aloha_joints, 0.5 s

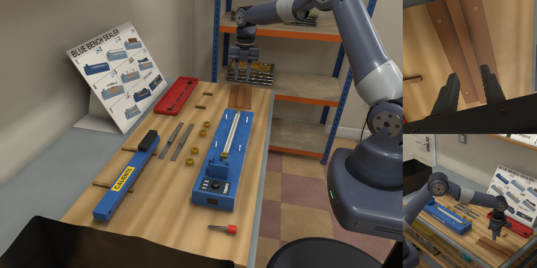R joints 40 49 57 0 74 -136, 497 -366 957, 0 1 -100, -100 -10 0, 32. Torso joints 488. Base. Camera 381 759 1408, 20 -82 -54, -97 -25 2
[0.699, 0.859, 0.995, 0.003, 1.293, -2.368, 0.29, 0.488, 0.000, 0.000, 0.000]

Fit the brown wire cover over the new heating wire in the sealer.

[0.700, 0.903, 1.045, 0.003, 1.199, -2.368, 0.29, 0.488, 0.000, 0.000, 0.000]
